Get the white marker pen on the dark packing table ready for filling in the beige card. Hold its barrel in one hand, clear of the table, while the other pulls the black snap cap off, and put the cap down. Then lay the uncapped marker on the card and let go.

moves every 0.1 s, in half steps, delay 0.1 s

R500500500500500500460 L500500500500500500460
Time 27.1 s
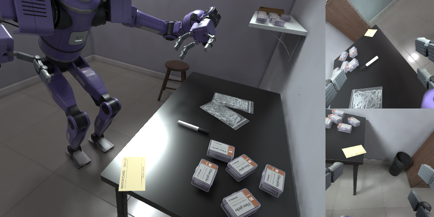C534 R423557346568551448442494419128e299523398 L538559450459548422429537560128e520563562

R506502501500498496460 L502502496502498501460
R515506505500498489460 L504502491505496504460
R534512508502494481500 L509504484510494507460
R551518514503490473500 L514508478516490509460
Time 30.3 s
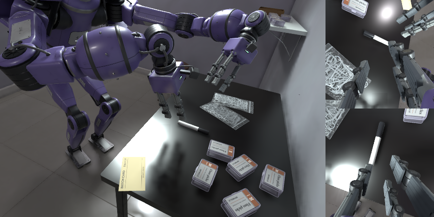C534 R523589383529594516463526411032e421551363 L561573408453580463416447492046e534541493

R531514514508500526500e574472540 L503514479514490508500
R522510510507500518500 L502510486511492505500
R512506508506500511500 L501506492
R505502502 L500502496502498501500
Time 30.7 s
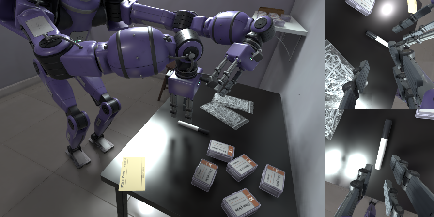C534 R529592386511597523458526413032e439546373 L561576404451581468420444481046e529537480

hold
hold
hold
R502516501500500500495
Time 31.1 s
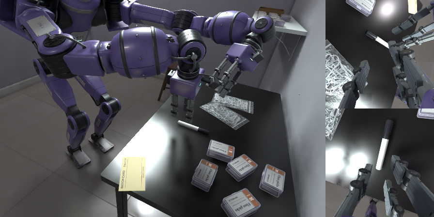C534 R530592386511597523458525413032e440546373 L561576404451581467420443480046e529537479

R505532504
R506542507
R505542509501500498500
R505538509
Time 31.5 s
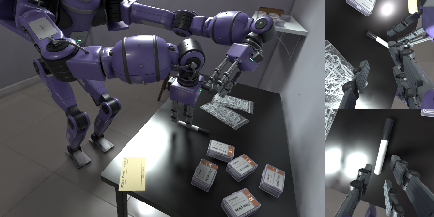C534 R531600388511597523458526413028e440550374 L561576404451581467420443480046e529537479

R503530508
R504522506
R503514503
R501508503
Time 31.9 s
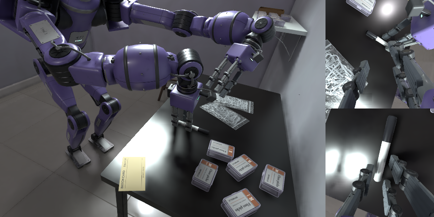C534 R531605389512597523458526413027e440553375 L561576404451581467420443480046e529537479

hold
R499504502500500500473
hold
hold
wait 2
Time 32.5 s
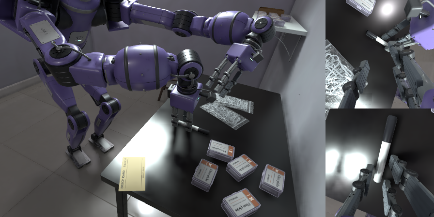C534 R531605389511597523458526413026e440553375 L561576404451581467420443480046e529537479

R500500500
hold
hold
hold
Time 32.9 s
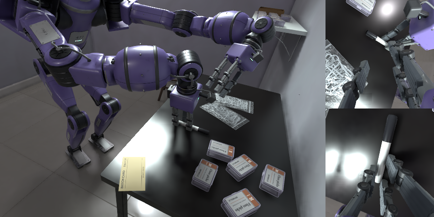C534 R531605389512597523458526413015e440553375 L561576404451581467420443480046e529537479

hold
R499484502500504500500 L496500498500500500486
R499468506500508500500 L490502498
R500462515500518496500 L485502495
R499466522499528493500 L481502494
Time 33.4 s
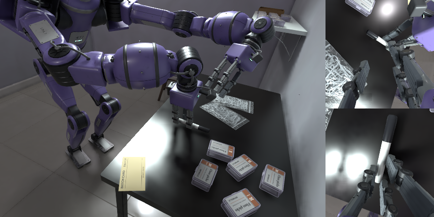C534 R531601390513597523454526415015e439552374 L560576403451581467420443480043e530538481

R497470527497534492500e474496480 L474502490
R498476534498536490500e477496483 L470502489
R497478540498534490500 L466502487
R497480540500534491500 L464502486e511486525
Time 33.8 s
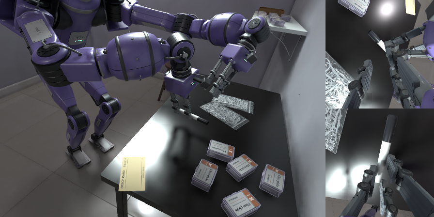C534 R531595396524596516438528427015e435551371 L555576401451581468420444480032e531541484

R497480542500536491500 L466504487e516458529
R496480544499536493500 L474502490500500500500e511448525
R497480542497534492500 L477500492e506456516
R497480536497532492500 L483502495e503466512
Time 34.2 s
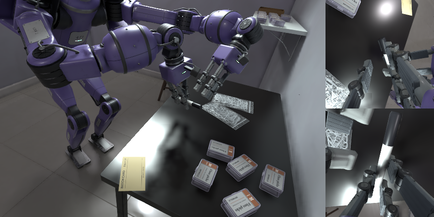C534 R530591405534594507422532446014e433552370 L547577398451581468420444480032e533535489

R498484525499526493500 L486502496e503478508
R499490517500516496500 L492502499e502488505
R500494509501508498500 L496500498e500494504
L498498499
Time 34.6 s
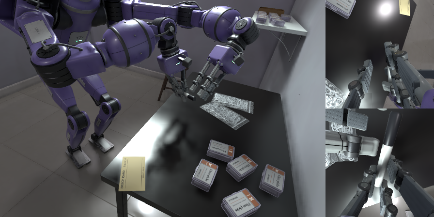C534 R530587412539592498415536461014e435552371 L544578397451581468420444480032e534529491

hold
hold
L498498499496502505497
L496496498491506511497
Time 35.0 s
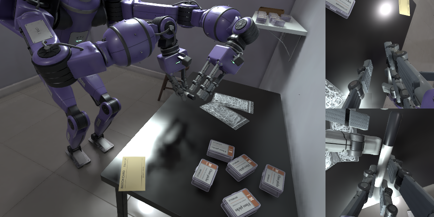C534 R530587412539592498415536462014e435552371 L544577397451581467420443481032e534529491

L494494499486508516500
L491496500482510521500
L491498500479512523497
L492502499479514523500
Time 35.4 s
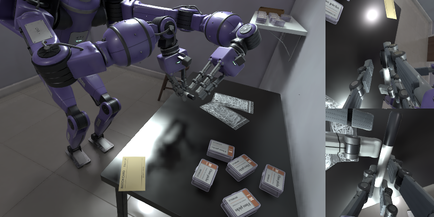C534 R529587412539592498415536462014e435552371 L542576397438569462428431494029e534534491

L492504499480512522500
L490506498483510519500
L490508498486508516500
L491506496490506513500
